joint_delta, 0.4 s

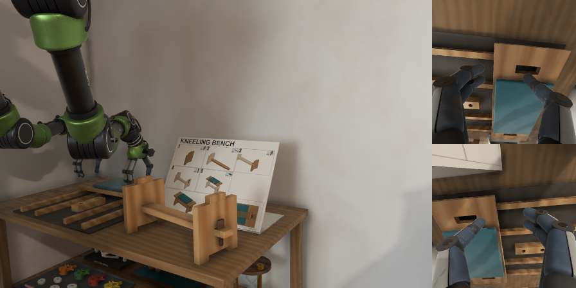R joints -34 25 75 -23 -66 -142, 596 80 851, 0 0 -100, -100 0 0, 65, tips 0 -42 146, 12 41 147, -12 41 147. L joints 23 24 74 17 -61 153, 644 433 844, 0 0 -100, 100 0 0, 65, tips 0 42 145, 12 -41 147, -12 -41 147. Torso joints 642. Base. Camera -372 -891 1169, 83 54 -14, 54 -84 -2

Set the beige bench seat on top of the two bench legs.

R500501511502490495501t500500500i500500500m500500500 L500500512499489503501t500500500i500500500m500500500 T474 B500500500
